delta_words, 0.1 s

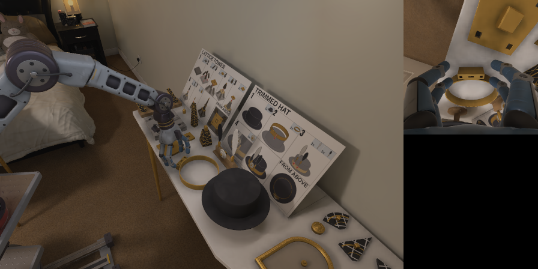R -104 724 709, 20 97 -13, 54 0 84, 76, tips 18 -46 147, 18 45 147, -18 45 147, -18 -45 147. Base. Camera 764, 0 65 76, 100 1 0

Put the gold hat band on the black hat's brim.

R right 4 down 17 near 3 tipaway 0 open 1t500500500i500501500m500501500r500499500 B500500500
